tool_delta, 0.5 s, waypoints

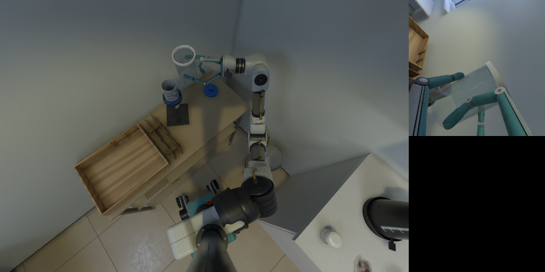R -78 557 526, -100 4 4, 1 -59 81, 84, tips 0 -39 200, -38 -22 122, -48 40 201. Base. Camera 1778, 0 93 36, 100 0 0

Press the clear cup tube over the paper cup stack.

R503491594503511510485t500521496i500500500m522474498 B500500500
